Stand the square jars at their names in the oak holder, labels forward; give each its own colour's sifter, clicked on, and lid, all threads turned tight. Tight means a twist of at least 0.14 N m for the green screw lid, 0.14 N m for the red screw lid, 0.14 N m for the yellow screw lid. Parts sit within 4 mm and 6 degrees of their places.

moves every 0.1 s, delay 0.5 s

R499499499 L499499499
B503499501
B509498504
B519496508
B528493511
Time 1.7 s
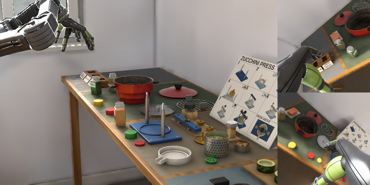C515 R434577707500600500593501537096t515488623i521606624m504606625r487607622l472604602e414551625 L408584806500600500408500462096t515512623i521394624m504394625r487393622l472396602e324571828

B537491514
B544490517
B549489519
B552488521
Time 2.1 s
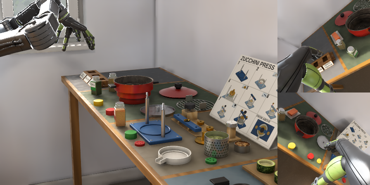C515 R436577708500600500592500538096t515488623i521606624m504606625r487607622l472604602e415551625 L408584807500600500408500461096t515512623i521394624m504394625r487393622l472396602e326571828

B554487522
B555487522
B553488521
B550489519
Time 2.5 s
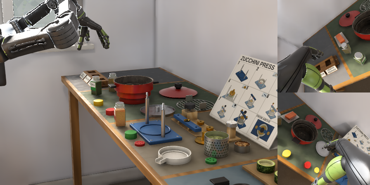C515 R453577717500600499591501542096t515488623i521606624m504606625r487607622l472604602e433551632 L421584815500600500410500457096t515512623i521394624m504394625r487393622l472396602e335571831

B545489518
B539491515
B531493512
B522495509
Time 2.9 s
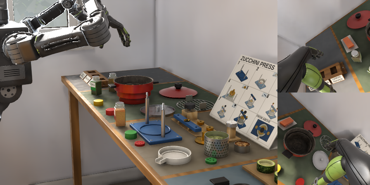C515 R475577730499600499588501548096t515488623i521606624m504606625r487607622l472604602e461551644 L437584826500600500413500451096t515512623i521394624m504394625r487393622l472396602e350571837

B512497506
hold
hold
hold
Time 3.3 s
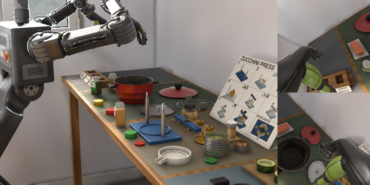C515 R492577742499600499585501552096t515488623i521606624m504606625r487607622l472604602e483551656 L449584835500600500415499447096t515512623i521394624m504394625r487393622l472396602e362571842

hold
hold
hold
hold
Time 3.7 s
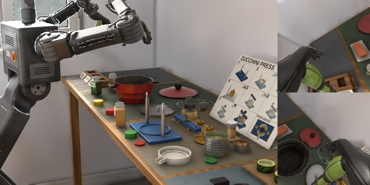C515 R496577745500600499584501554096t515488623i521606624m504606625r487607622l472604602e490551660 L451584838500600500416500446096t515512623i521394624m504394625r487393622l472396602e365571844

hold
hold
hold
hold
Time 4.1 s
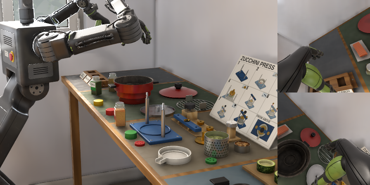C515 R496577745499600499584501553096t515488623i521606624m504606625r487607622l472604602e490551660 L451584838500600500416499446096t515512623i521394624m504394625r487393622l472396602e366571844

Li501500500r500505501
Lm501500500r500528499l501515506
Li502500500m502500500r501560478l505546502
Lr502560452l507564478
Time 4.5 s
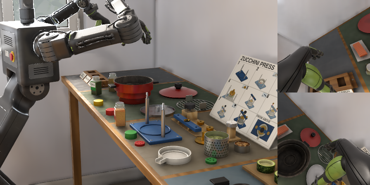C515 R495577745500600499584501554096t515488623i521606624m504606625r487607622l472604602e490551660 L451584838500600500416500446096t515512623i521394624m504394625r487393622l472396602e366571844

L499499499r504536447l506549454
Ll503521458
Ll500500478
Ll500499493
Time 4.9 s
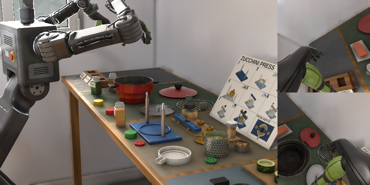C515 R496577745500600499584501554096t515488623i521606624m504606625r487607622l472604602e490551660 L451584838500600500416500446096t515512623i522395624m504394625r487410622l472404606e366571844

L499500496t500491501i501512501m500509500r500500499l501499496
L497504489500498500500t500488501i501515501m500512500
L495510478500496500500t500486501m500512500
L493518465500494500500t500495500i500504500m500505500
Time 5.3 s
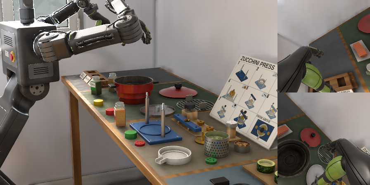C515 R495577745500600499584501554096t515488623i521606624m504606625r487607622l472604602e490551660 L451584838500600500416500446096t515512623i523394624m506394625r490460568l478462565e366571844

L492525455501492500500t500496500i500501500m500505500
L491531450501491500500t500493500i499504500r500500499
L491535450500491500500t500498500i500501500m500502500e520509495
L491538452500491500500m500501500e521499495
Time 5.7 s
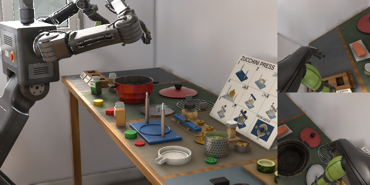C515 R495577745500600499584501554096t515488623i521606624m504606625r487607622l472604602e490551660 L451586835500600499417499444082t515503624i524407625m506403625r490460566l479461560e366571844

L492540455500491500500e523490495
L492540458500492500500i500499500e527487493
L493536465499493500500e527488491
L495526475499495500500e522490492
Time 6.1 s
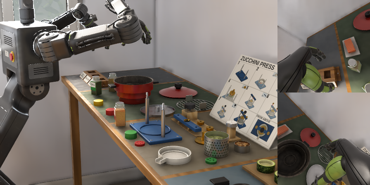C515 R495577745500600499584501554096t515488623i521606624m504606625r487607622l472604602e490551660 L448598816500600500424500435070t515495624i524411625m506409625r490460566l479461559e370576843

L497515485e514493495
L498506494500499500500
hold
L498499500
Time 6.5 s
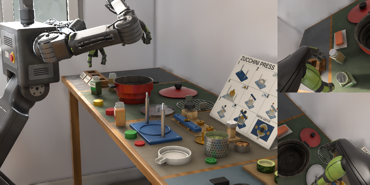C515 R496577745500600499584501554096t515488623i521606624m504606625r487607622l472604602e490551660 L444615797500600501432501426072t515497624i524410625m506409625r490460566l479461559e380573841

hold
L499501500
L499505500
L499511500
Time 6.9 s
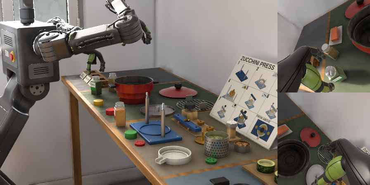C515 R496577745499600499584501554096t515488623i521606624m504606625r487607622l472604602e490551660 L444621792500600500435500424072t515497624i524410625m506409625r490460566l479461559e387570838

L499518500500499500500
L499522500
L500522500
L499519500
L499512500
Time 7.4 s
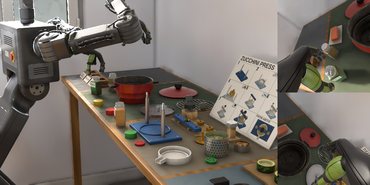C515 R496577745500600499584501554096t515488623i521606624m504606625r487607622l472604602e490551660 L443622792500600500435500424072t515497624i524410625m506409625r490460566l479461559e387571838

L499506500
hold
hold
hold
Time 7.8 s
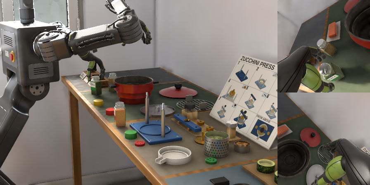C515 R496577745500600499584501554096t515488623i521606624m504606625r487607622l472604602e490551660 L443631792500600500436500423072t515497624i524410625m506409625r490460566l479461559e387576838

hold
hold
L499498499
L498498499
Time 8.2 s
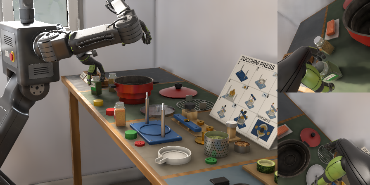C515 R496577745500600499584501554096t515488623i521606624m504606625r487607622l472604602e490551660 L443635792500600500436500423072t515497624i524410625m506409625r490460566l479461559e387579838

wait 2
Lt500496500i500503500m500504500
L499500500t500488500i500512500m500512500
Lt500488500
Lt500489500i500511500m501512500
Lt500490500i500510500m501510500
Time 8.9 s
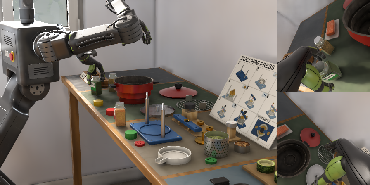C515 R496577745500600499584501554096t515488623i521606624m504606625r487607622l472604602e490551660 L443635792500600500436500423072t515497624i524410625m506409625r490460566l479461559e387579838

Lt500492500i500505500m500505500
Lt500498500i500505500m500499500
Lt501488498i499507499m499507498
Lt503466488i498519495m499519493r500500497l500500498
Lt506448474i497529490m499528488
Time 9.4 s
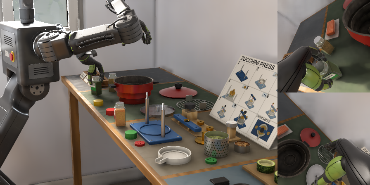C515 R496577745500600499584501554096t515488623i521606624m504606625r487607622l472604602e490551660 L443635792500600500436500423049t515485624i524421626m506421625r490460566l479461559e387579838

Lt506450476i497528490m499526489r500500497l501500497
L500498500t506452478i497528491r500500497
L499496500t505458483i497525493m499524492l501499498
L499493500t504465488i498521495m500520494r500500497l500500498
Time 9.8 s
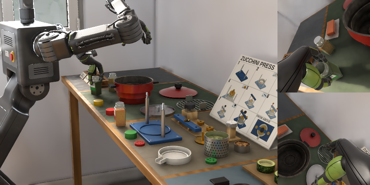C515 R496577745500600499584501554096t515488623i521606624m504606625r487607622l472604602e490551660 L443635792500600500436500423041t515481625i524426626m506425625r490460566l479461559e387579838

L499485502t503472492i498516496m500515496r500500497l500500498e498489502
L498476507500501500500t502480495i498512497m500511496l500500498e492483505
L496469519500503500500t501487497i498509498m500508498r500499497l500499498e476478512
L493467532500505500500t500490498i499507499m500506498l500499498
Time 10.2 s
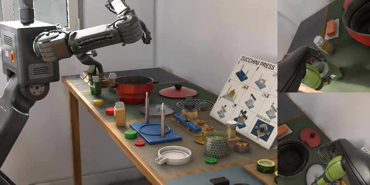C515 R496577745500600499584501554096t515488623i521606624m504606625r487607622l472604602e490551660 L443635792500600500436500423037t515479624i524427625m506427625r490460562l479461556e387579838

L491469544500506500500t500492499i499505499m500504499l500499498
L490476552500507500500t501486498i499507499m499506499r499499499
L489486557500508500500t502477495i499511498m499510497r499498500
L490493559500508500500t503468491i499515496m499514495e441499503
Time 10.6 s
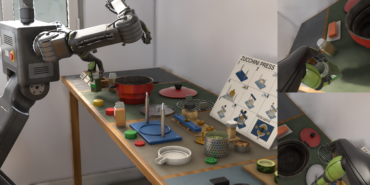C515 R496577745500600499584501554096t515488623i521606624m504606625r487607622l472604602e490551660 L443629793500600500435500424038t515480625i524427626m506427626r490460559l479460554e385575839

L489497559500509500500t502470491r500499499e450501498
L490498560500509500500i498516496r500499499l500499500e456501496
L489499560500509500500t502472493i498515497m500514496
L490499559501509500500t502473493m500513496
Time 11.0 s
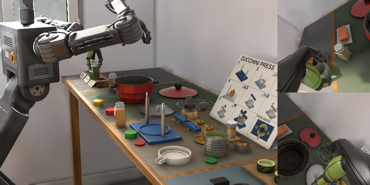C515 R495577745500600500584501554096t515488623i521606624m504606625r487607622l472604602e490551660 L440618811500600500429500429040t515482625i524427626m507427626r490459557l478459552e364568844

L490498559501508499500t502475494i499514497
L489498559501508499500t502478495i499512497m500511497
L489500558501509500500t501482496i499510498m500509498
L490502557500509500500t501484497i499509498m500508498
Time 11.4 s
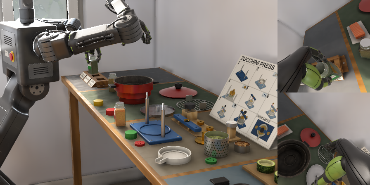C515 R495577745500600499584501554096t515488623i521606624m504606625r487607622l472604602e490551660 L436616837499600499421499439038t515481624i524428625m506427625r490457556l478459551e342568844

L491506555500509500500t501485497i499508498m499507498
L492509551501508500500m499508498
L493508537502506500500t502481496i499509498m499509497e514501504
L495505523t502476495i499512498m500511497
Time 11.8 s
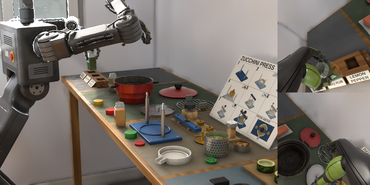C515 R495577745500600499584501554096t515488623i521606624m504606625r487607622l472604602e490551660 L431616863500600499414500449038t515481625i524428626m507428625r490457556l478458551e334569842

L498500510501501500500t502473493i498514497m500513496
Lt502472493
Lt502475494
Lt502476494i499513497m499512496
